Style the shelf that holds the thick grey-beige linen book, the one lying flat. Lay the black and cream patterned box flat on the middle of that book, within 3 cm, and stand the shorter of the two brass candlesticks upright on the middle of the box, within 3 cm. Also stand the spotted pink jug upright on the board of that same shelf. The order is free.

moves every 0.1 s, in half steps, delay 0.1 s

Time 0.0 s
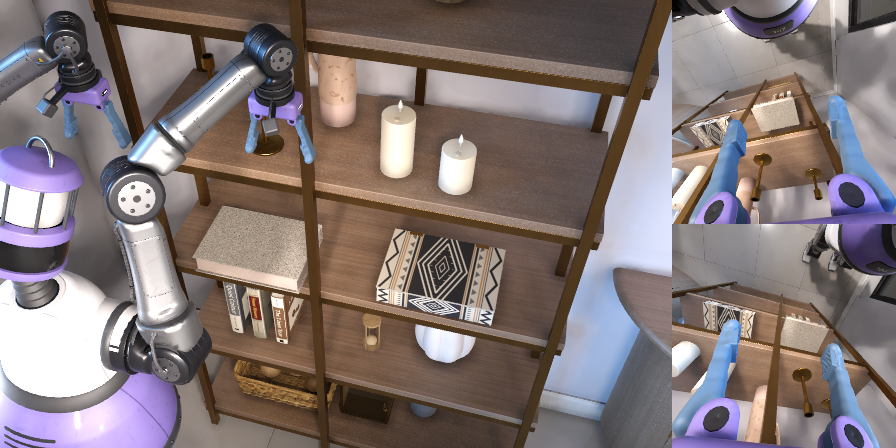C544 R470707511500600500405500530100e413691471 L383708526500600500405500530100e316691505

hold
R500504500 L500504500
R500512500e500512500 L500512500e500512500
R500524500e502526501 L500524500e503526499
R500534500e502536501 L500534500e502538501
R500544500e498540499 L500544500e497540501
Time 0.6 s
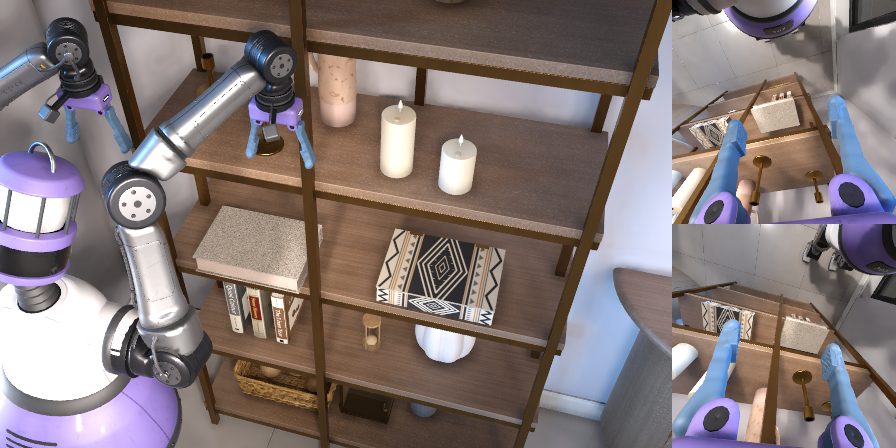C544 R470713511500600500405500530100e412696471 L383713526500600500405500530100e315696505

R500554500e493542501 L500554500e493540501
R500548500e496542500 L500548500e496540500
R500540500e500540500 L500540500e500540500
R500538500e500540500 L500538500e500540500
R500540500e500540500 L500540500e500540500
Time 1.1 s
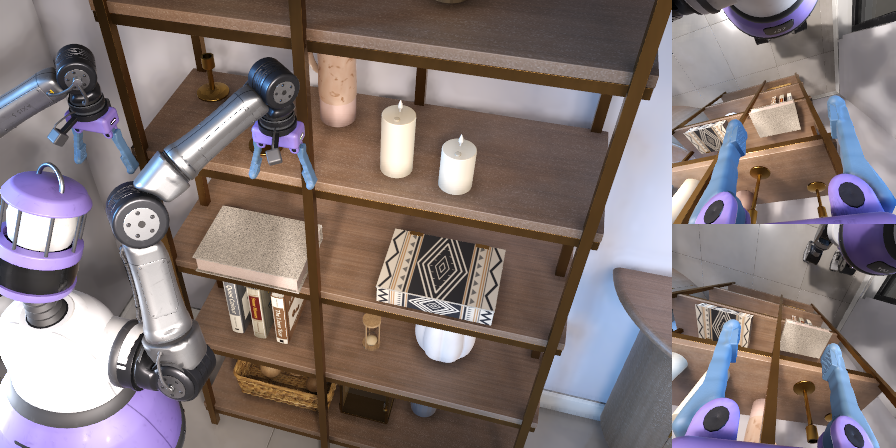C544 R470725511500600500405500530100e412705471 L383725526500600500405500530100e314705505

R500540500e500540500 L500540500e500540500
R500536500e502540501 L500536500e502540501
R500536500e502540501 L500536500e502540501
R500538500e500540500 L500538500e500540500
R500542500e500540500 L500542500e498540499
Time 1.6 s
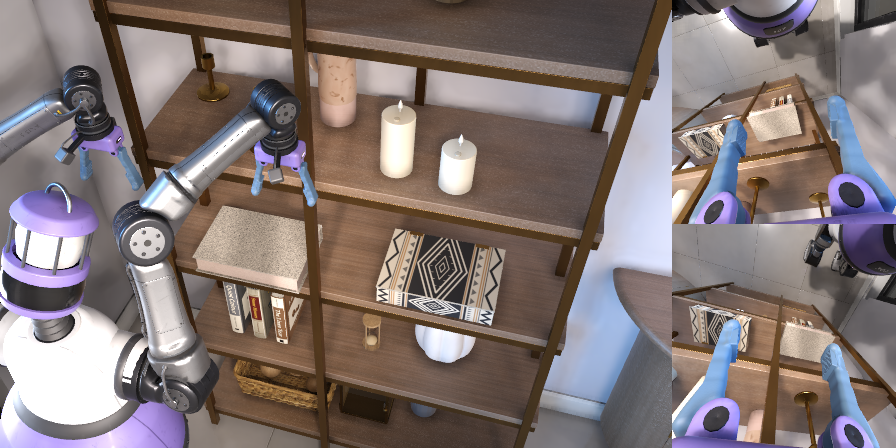C544 R470735511500600500405500530100e412716471 L383735526500600500405500530100e315716505

R500542500e500540500 L500542500e500540500
R500540500e500540500 L500540500e500540500
R500538500e502540501 L500538500e500540500
R500536500e503540499 L500536500e503540499
R500528500e507538499 L500528500e507542499
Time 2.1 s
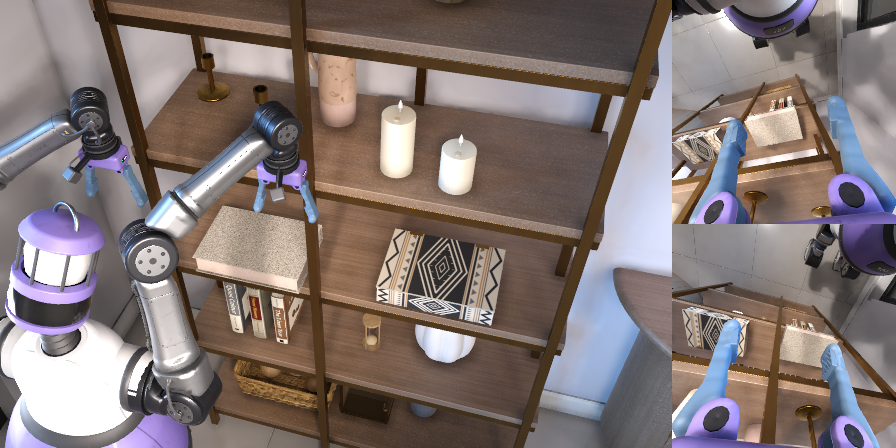C544 R470747511500600500405500530100e412727471 L383747526500600500405500530100e314727505

R500518500e507528499 L500518500e507530499
hold
hold
hold
hold
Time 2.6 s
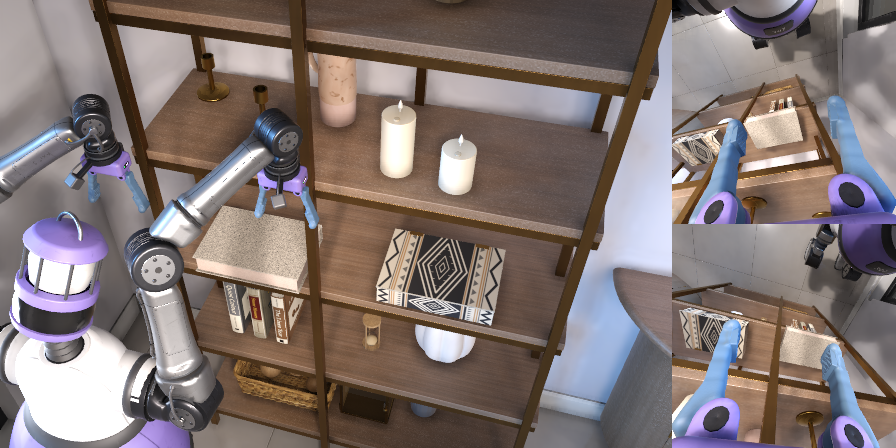C544 R470750511500600500405500530100e413733471 L383750526500600500405500530100e316733505

R513508500497494496500e498504513
R530518497495488493500e498510526
R555532497490478488500e503514538
R581542496485468481500
R601552495479460476500e519516541
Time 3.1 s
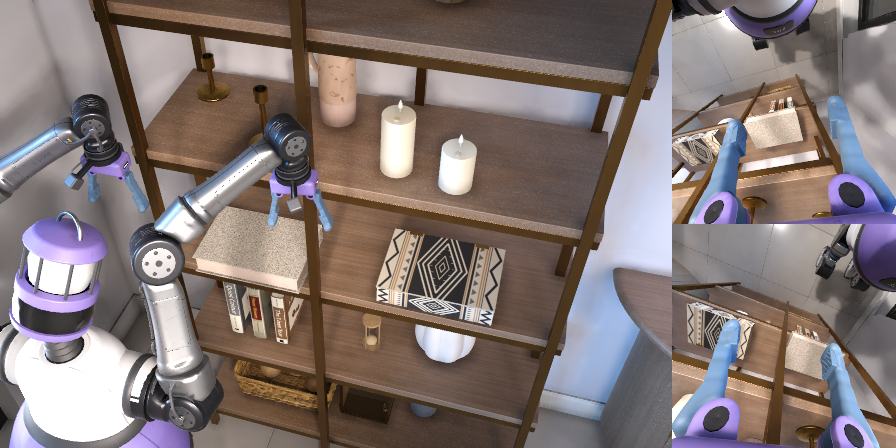C544 R482756510510599494401511513100e414735477 L383750526500600500405500530100e316733505

R613560494474454476500e523518543
R619562495470452476500e531514536
R620560493467454477500e537514530
R620560493466456478500e541516530
R619560495463456479500e545520532
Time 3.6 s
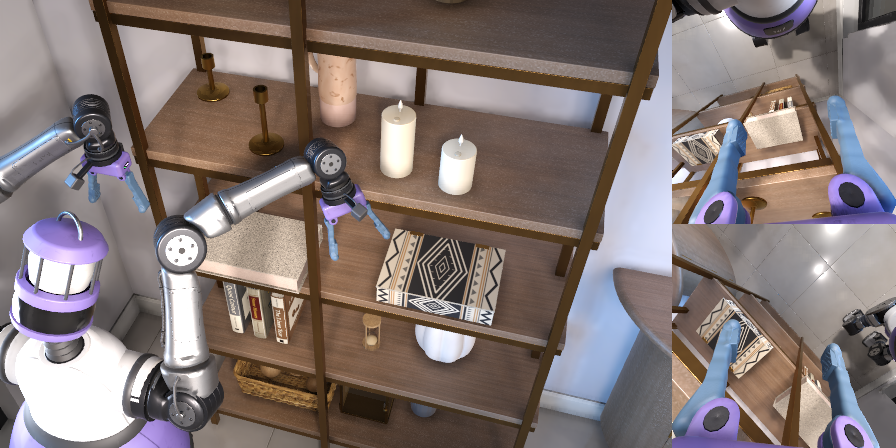C544 R511771508534591477408527470100e421739486 L383750526500600500405500530100e316733505

R619562495460456482500e550526534
R617562494457458483500e553532536
R615562493456460485500e555534537
R612562492456460489500e554538534
R606568482455456491500e550534525
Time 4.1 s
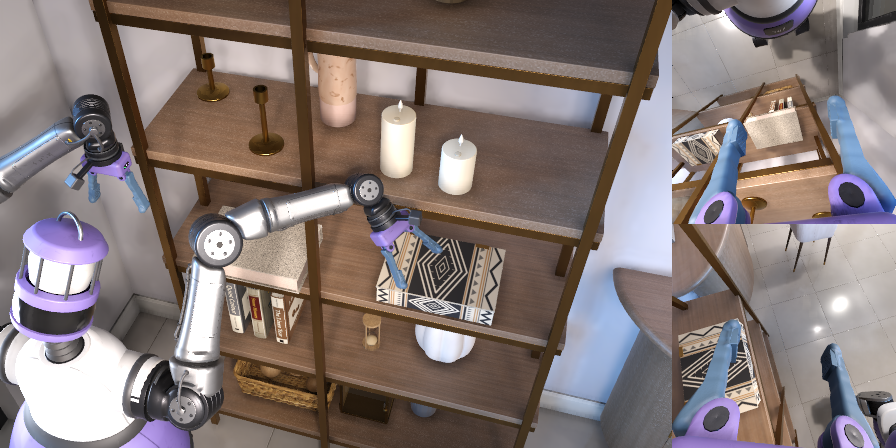C544 R546790506560571462435514425100e440749497 L383750526500600500405500530100e316733505

R595572472456450494500e543526513
R584576466456446498500e539520506
R576578465455444500500e539520502
R564570472453444501500e535520502
R549556482450444502500
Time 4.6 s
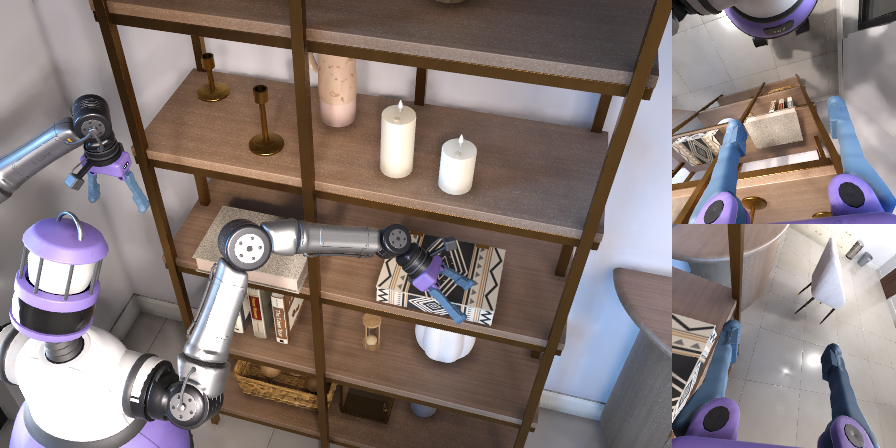C544 R568808498577556468475480405100e449754498 L383750526500600500405500530100e316733505

R530538499446444504500
R513524513444446505500
R504512522442448504500
R498506526439450505500
R496504529438452502500
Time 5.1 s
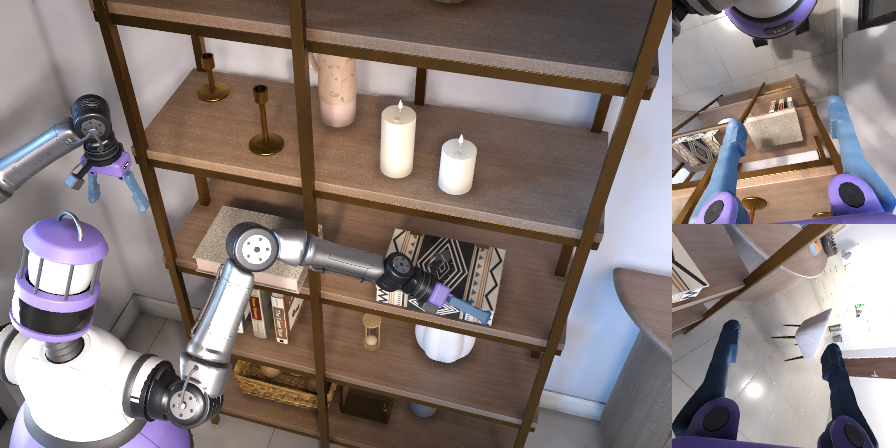C544 R573816500587546484522433429100e452759501 L383750526500600500405500530100e316734505

R496506529437452500500
R498506530437452497500
R499506529437454495500
R497506528437454493500e468602576
R497506528436456490500e468624576
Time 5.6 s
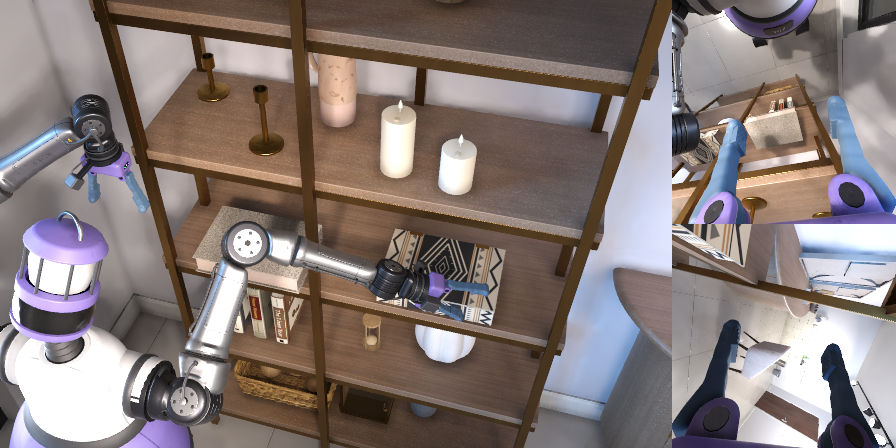C544 R573817508592539499539408496100e447767511 L383750526500600500405500530100e316734505

R497506532437456488500
R498504530437456486500
R496504529437458484500
R495504531437460479500
R496506529437460477500
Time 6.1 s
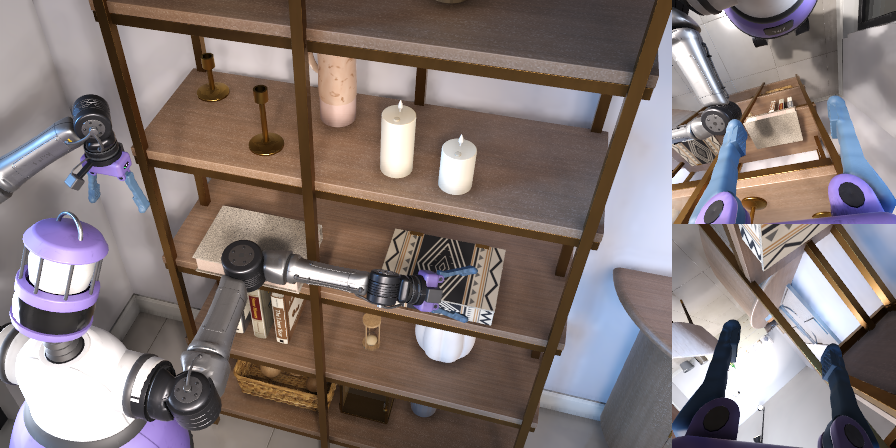C544 R572819516593532516515424564100e442800525 L383750526500600500405500530100e316733505

R497506528437460475500
R499506529436462472500
R496506534438462471500e516590481
R494506546438464471500e515578479
R494506560438464468500e515574474
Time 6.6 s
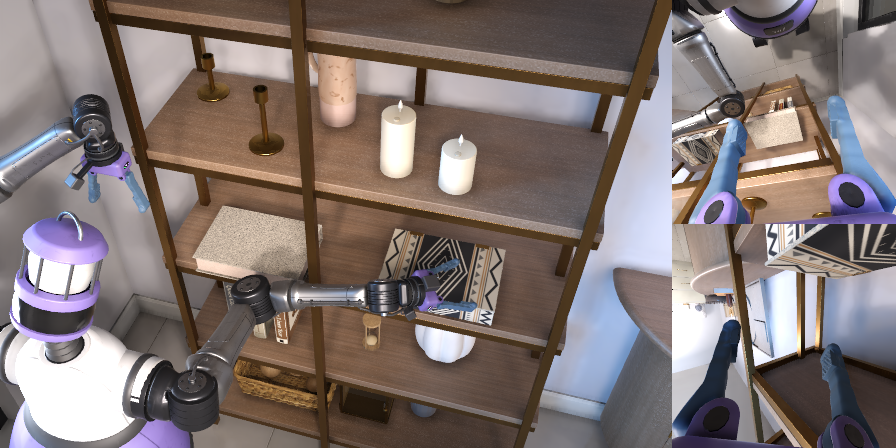C544 R570820525591524534471477593100e445828523 L383750526500600500405500530100e316733505

R493508580438464468500e518564473
R493508593440464468500e521552472
R492508604441462466500e525542472
R491508607440462463500e530532472
R491510607441464461500
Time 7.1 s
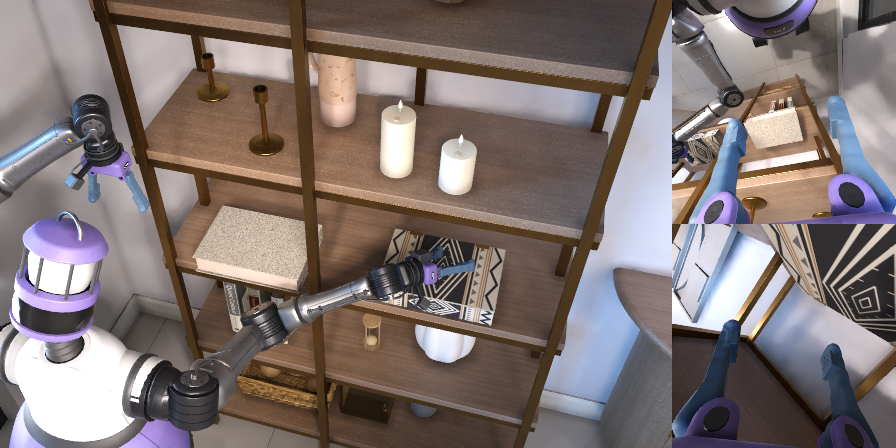C544 R568823554582522553444549566100e452846515 L383750526500600500405500530100e316733505

R491508607444464460500
R492506608447462458500
R492506608448462456500e549488478
R493506606451462455500e551470483
R495504603455462455500e555454485
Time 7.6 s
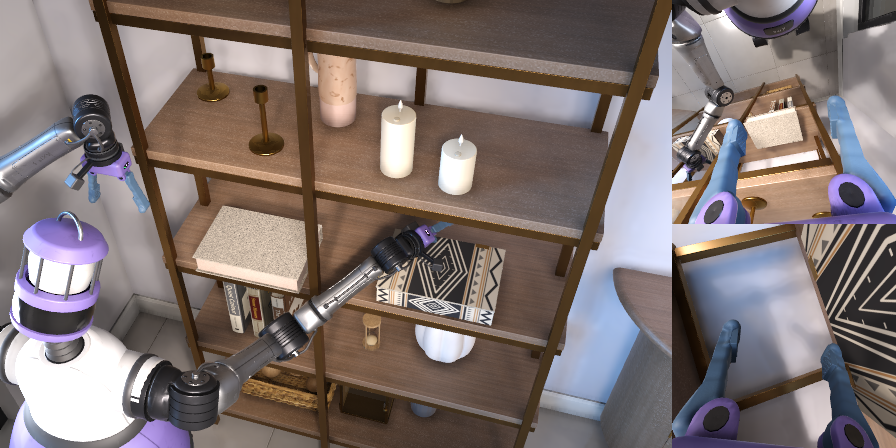C544 R566825581571523567457589515100e462847509 L383750526500600500405500530100e316733505

R504504585464464461500e556438488
R510504568472468470500
R511500544484478483500
R509496522493486492500
R504494509
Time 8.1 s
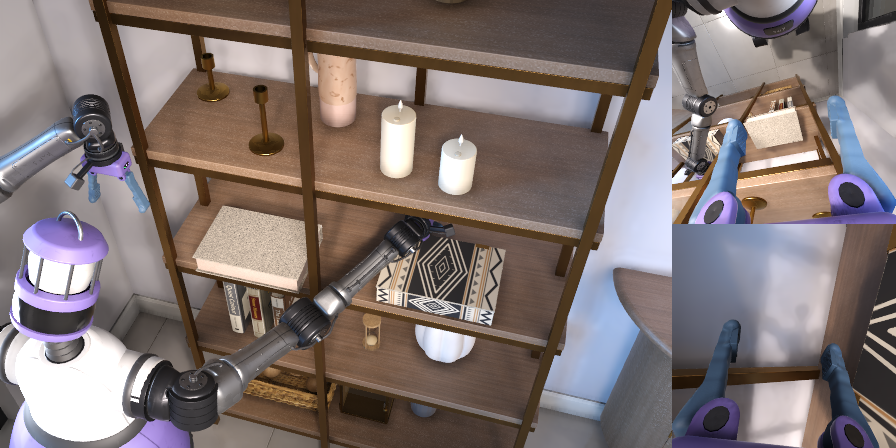C544 R567828600557526577483596480100e475830506 L383750526500600500405500530100e316733505

hold
R500496500500500500500
hold
R500498500
R500504500
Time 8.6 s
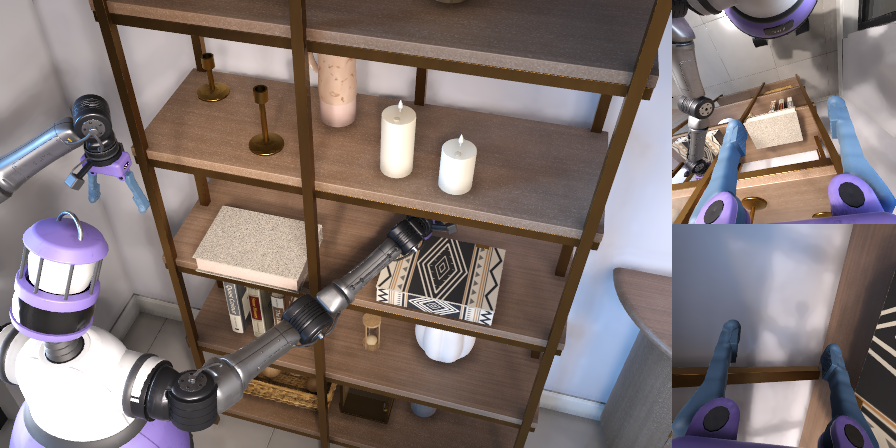C544 R568827600556526578485597479100e477826505 L383750526500600500405500530100e316733505

R500512500
R500520500
R500526500
R500524496
R500518487
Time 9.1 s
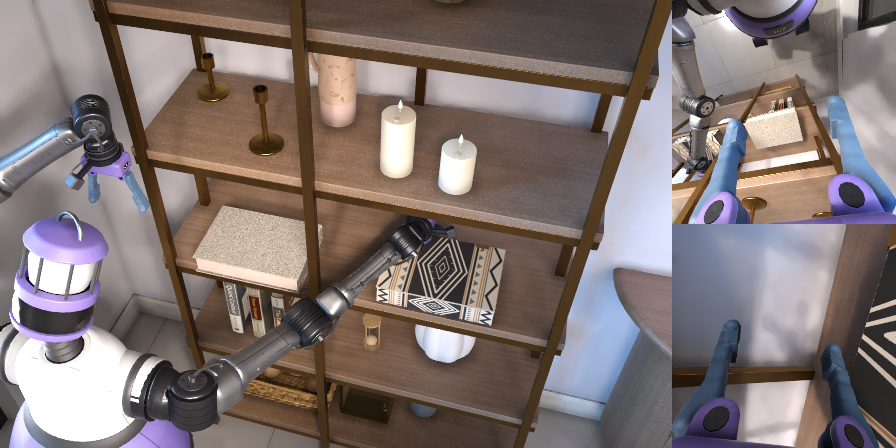C544 R568832600556526578485597479100e477828505 L383750526500600500405500530100e316733505

R501508471
R499504457
R500506446
R500506442
R503506441
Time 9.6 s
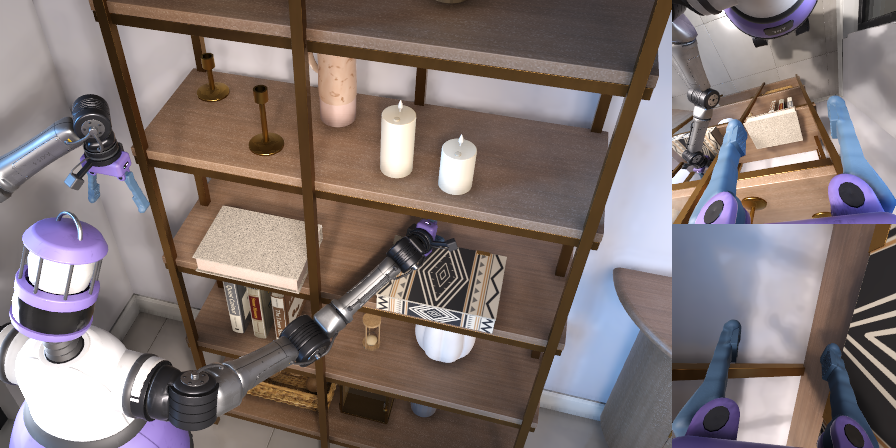C544 R567833590556526579485597479099e475841502 L383750526500600500405500530100e316733505

R502508443e496542478
R501506453e496532482
R502502465498498499500e498520486
R503486477e505506491
R501470480500498500500e507498495
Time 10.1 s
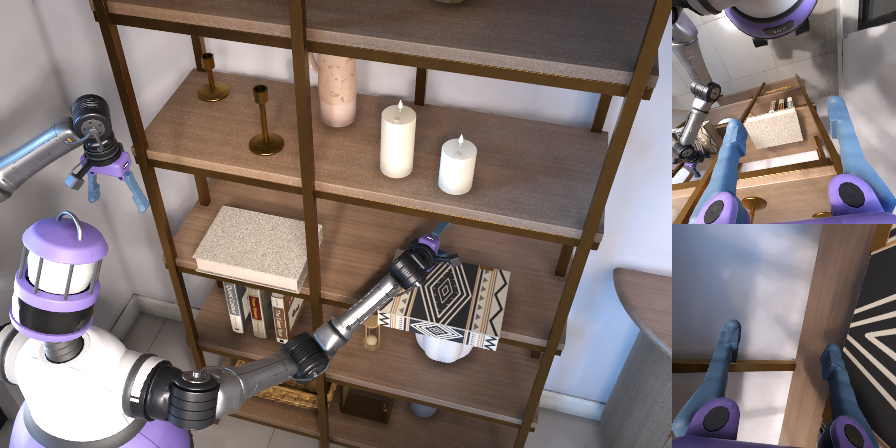C544 R567833578556526579485597479099e474851496 L383750526500600500405500530100e316733505

R495462466504496497500e506508488
R490466444504494496500e505522476
R486480421506490496500e503540459
R483492404506488496500e503550445
R481498396507488495500e501550440
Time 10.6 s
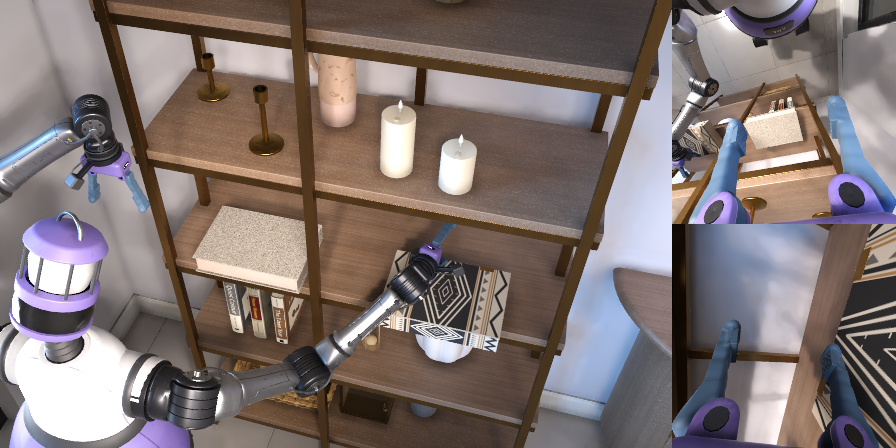C544 R565826563552521583489598482100e475856490 L383750526500600500405500530100e316733505

R482496394509486496500e500544442
R482496394509486496500e500536442
R479498395508486497500e499532444
R480498393508488497500e499528448
R481500396509488496500e498524452
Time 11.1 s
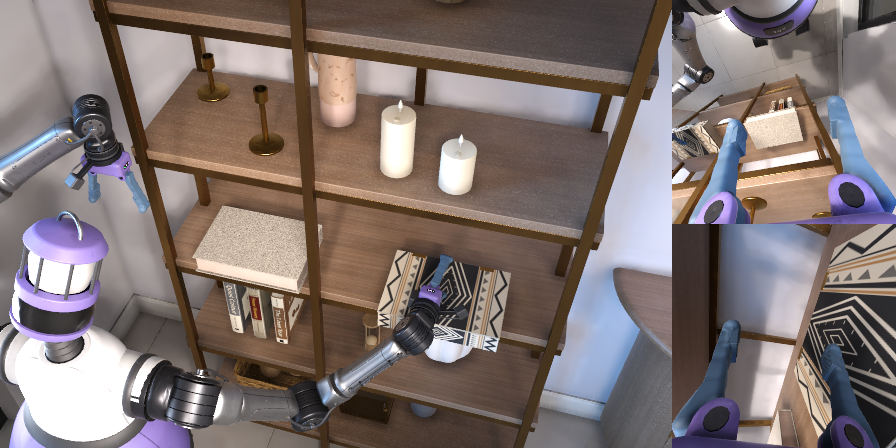C544 R559825533542512590494599489100e475868474 L383750526500600500405500530100e316733505

R482510403509486496500e493522456
R482526412511486496500e488524462
R484548434511488496500e475528474
R488566453509490496500e468530484
R494578477507494499500
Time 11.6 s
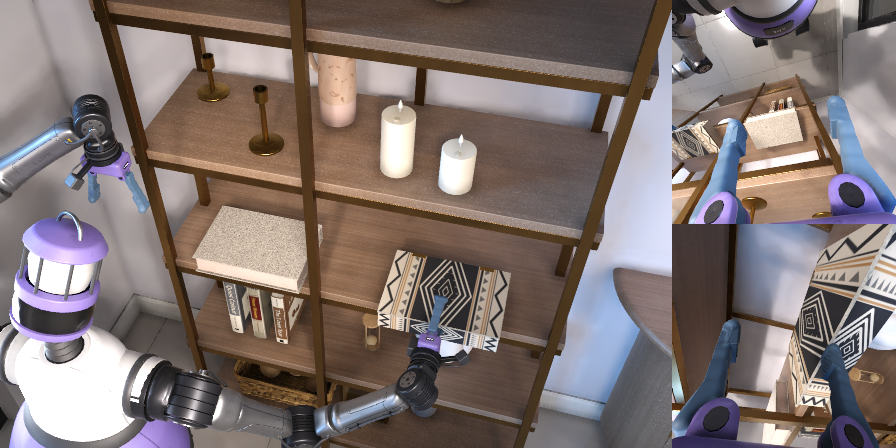C544 R554832510532502595500600498100e471875464 L383750526500600500405500530100e316733505

R499582493
R503578504
R503568508500500500500
R502548505
R501528503
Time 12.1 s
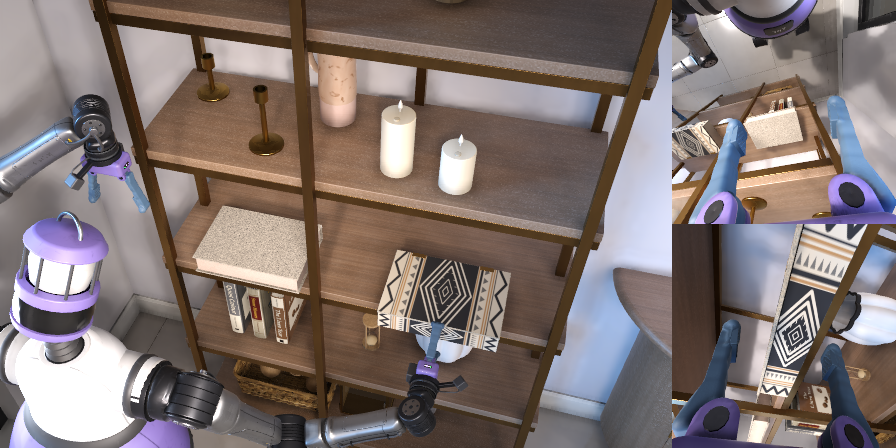C544 R554853509530499595500600501100e462882462 L383750526500600500405500530100e316733505

R500512500
hold
R500500500
hold
R501500503
R504500511
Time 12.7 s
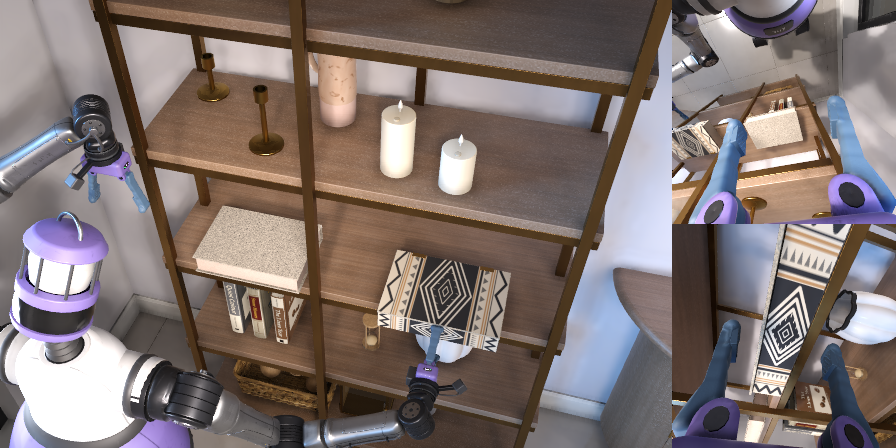C544 R554855510530500595500600500100e462882462 L383750526500600500405500530100e316733505

R507500521e505492516
R512500538e508488524
R516500553
R518502554
R517502551
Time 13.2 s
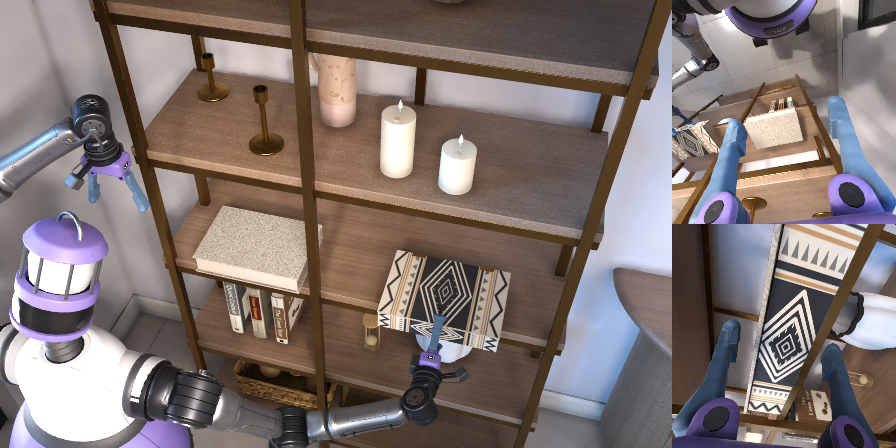C544 R557855521530500595500600500100e464879467 L383750526500600500405500530100e316733505

R513500545
R511500537498502499500
R509500527
R505500516
hold
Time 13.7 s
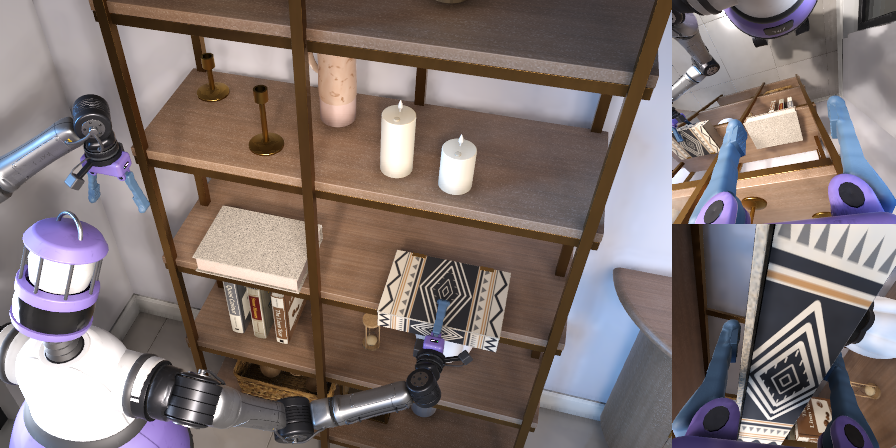C544 R560855530531500595500600500100e466876471 L383750526500600500405500530100e316733505

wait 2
R500500500500500500460
R500500500500500500460
R500500500500500500460
R500500500500500500460
R500500500500500500460
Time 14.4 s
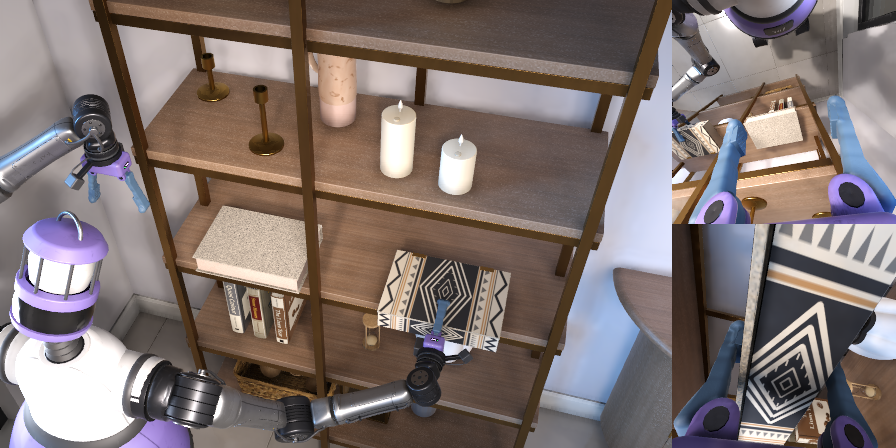C544 R560855530531500595500600500069e466876471 L383750526500600500405500530100e316733505

R500500500500500500490
R500500500500500500490
R500500500500500500490
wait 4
R500498500 L500498500
R500488500e499486506 L500488500e500488500
R500474500e499472506 L500476500e500474500
R500456500e501462503 L498464499e500464500
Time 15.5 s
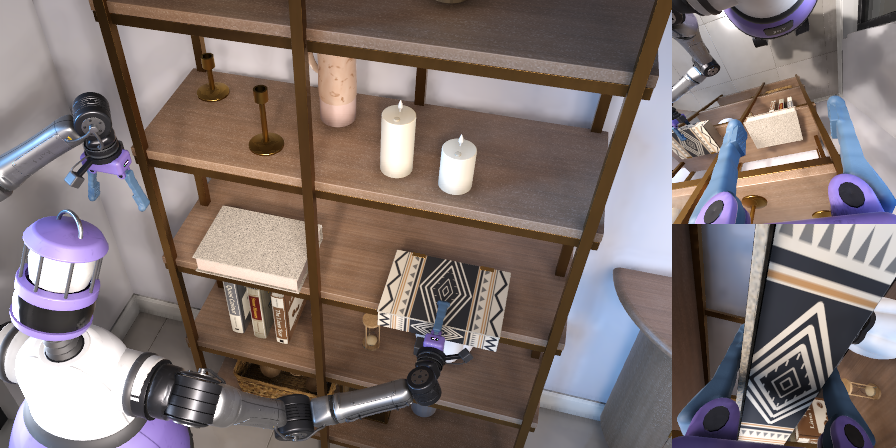C544 R560854530531502595500600498068e466875472 L383748526500600500405500530100e316732505

R499444497e502458501 L496452498e504462500
R499440497505500498500e501456503 L498450499e508458488
R500446500e501458503 L500454500e506456483
R500452500505500498500e499458502 L498458499e500458496
R498454499e499460502 L496460498e496460503
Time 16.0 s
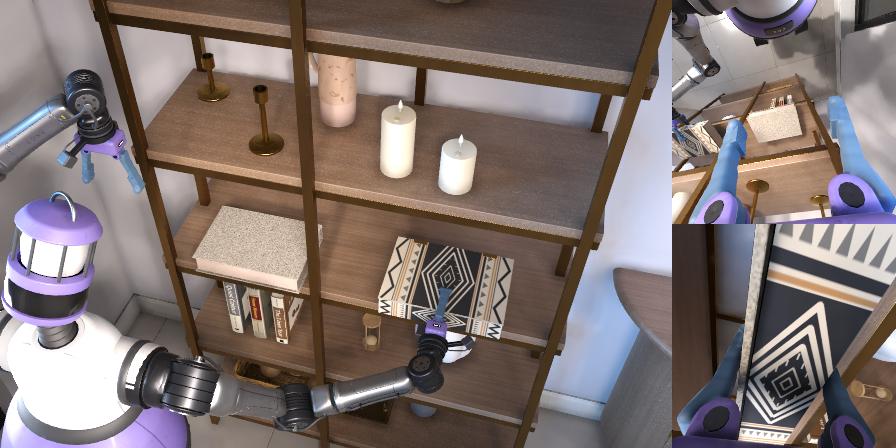C544 R560841530531501595500600499068e467864472 L383735526500600500405500530100e317722503

R498456499504500500500e499460502 L497462501e497460501
R498454499e499458502 L498456499e502458492
R498454499e498458504 L498458499e499458502
R498454499e498458504 L498458499e499460502
R498452499e501458503 L497458501e500458496
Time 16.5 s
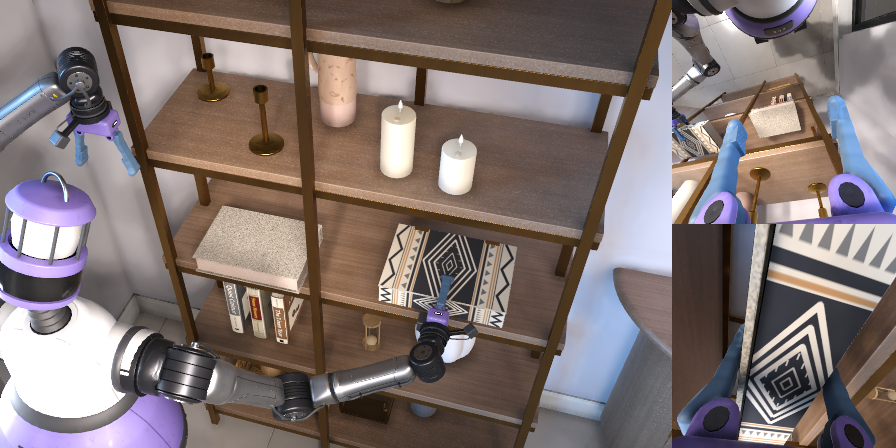C544 R560828530531501595500600499068e466850472 L383723526500600500405500530100e317707503

R498454499e501458503 L498458499e499458497
R498454499e499458502 L499460497e498460504
R500460500e499460502 L498464499e491462518
R500472500e497464501 L496476500e486464515
R498486499e496482503 Le491478504
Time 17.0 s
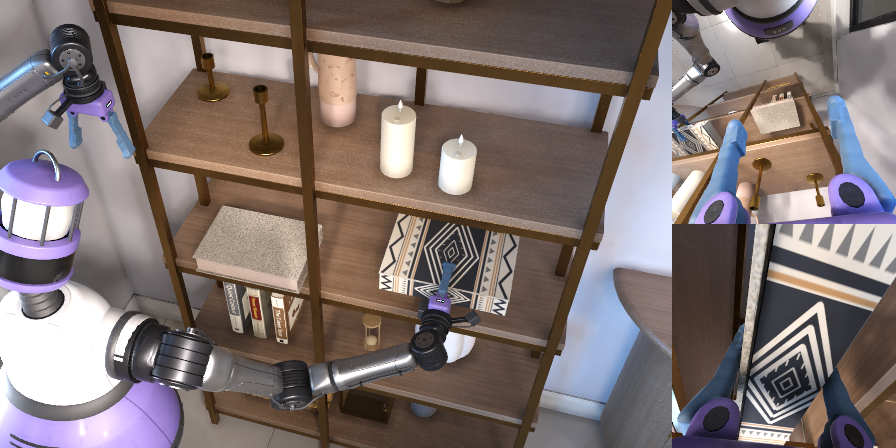C544 R561818530531500595500600500068e466841472 L383713526500600500405500530100e317698504

L499498497
hold
hold
hold
R488490494501498498500
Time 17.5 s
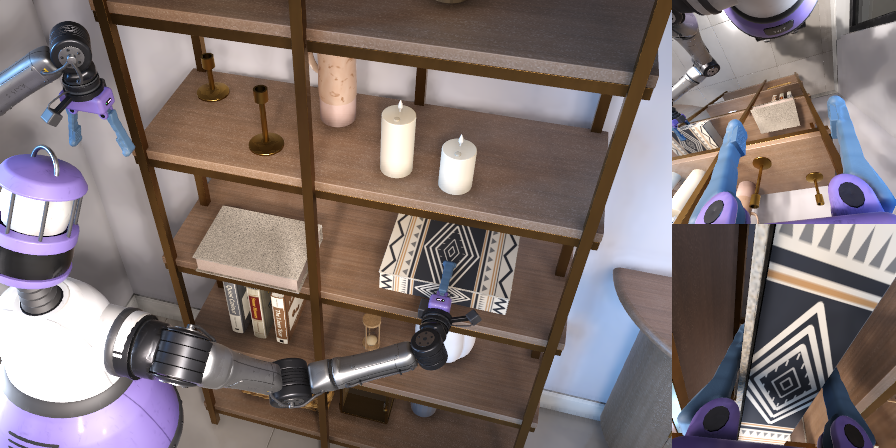C544 R560818530531501595500600499068e466838472 L383712526500600500405500530100e316696505

R474490485496496498500
R456490471491490495500
R438486459487484495500
R423482448482482495500e489520456
R413480442479480494500e489518452
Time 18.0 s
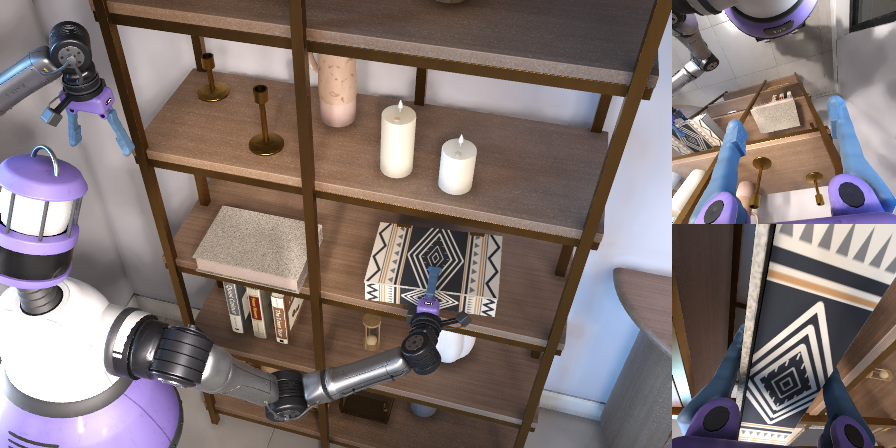C544 R549816523522511597502599488068e464842466 L383712526500600500405500530100e316696505

R408478447477480493500e493514452
R409474454476480495500e498508454
R408466469474484498500
R406458482470490501500e521492437
R405454492470494503500e540474408
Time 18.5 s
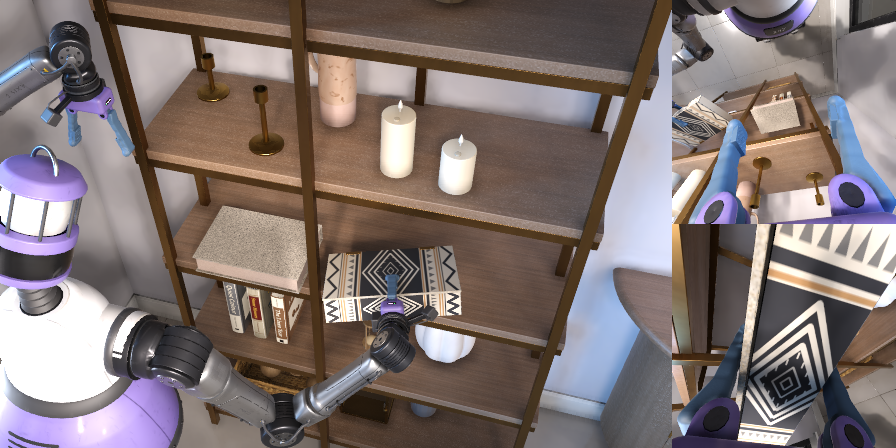C544 R521808511508540591509591459068e464845448 L383712526500600500405500530100e316696505

R405450497469494504500e559452402
R405448501467494503500e573434427
R404450503467494503500e576428469
R404448503468496502500e579420499
R405448501468496502500e580404514
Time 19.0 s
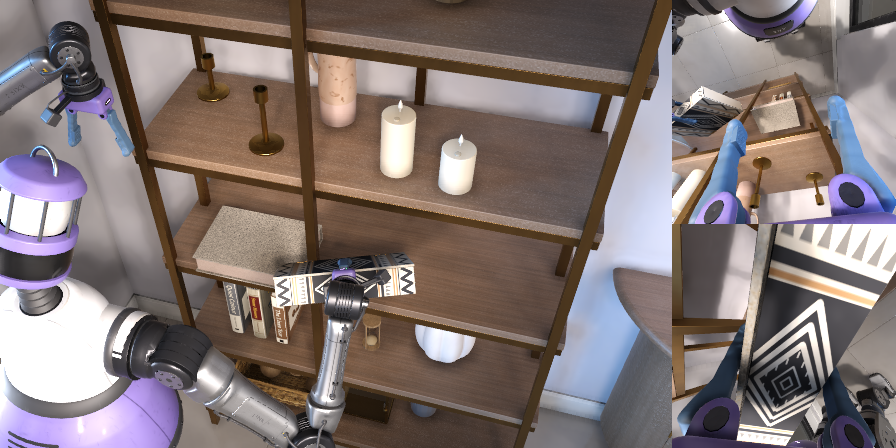C544 R497797511503567574508574433068e479832432 L383712526500600500405500530100e316696505

R407448502469496504500e580386516
R408452505472498506500e572370509
R406462513478502512500e557368502
R406474522486504515500e541366494
R419486526493504519500e523384489
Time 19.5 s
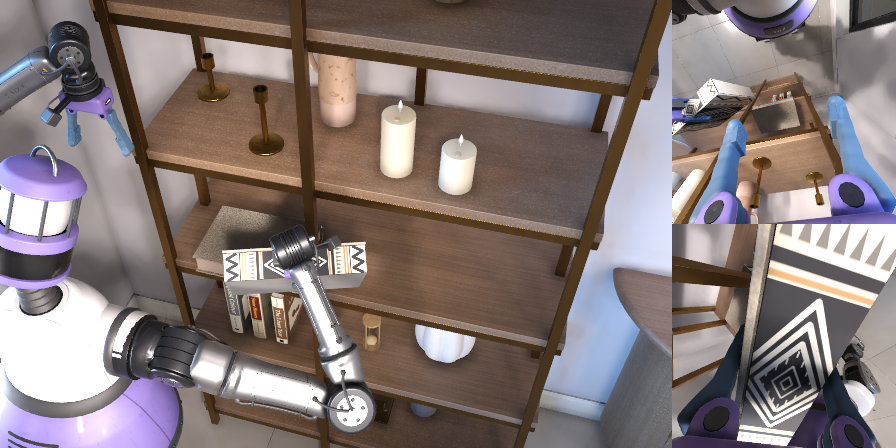C544 R471787513498585552505552415068e499799434 L383712526500600500405500530100e316696505

R437494527499506520500e511446514
R441496528503508521500e504502554
R428498540501508525500e502526589
R415502549500508527500e493534611
R415508558504508522500e484540611
